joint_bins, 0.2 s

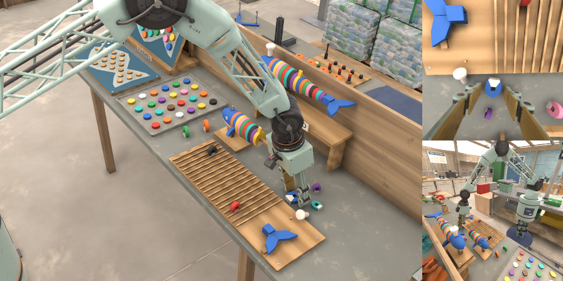R joints 51 57 87 9 22 159, 648 -745 20, 20 -16 -97, 62 78 0, 63. Torso joints 187. Base. Camera -346 -917 1027, 70 33 -63, 43 -90 0

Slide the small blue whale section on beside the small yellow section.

128 129 127 128 128 128 91 128 128 128 128
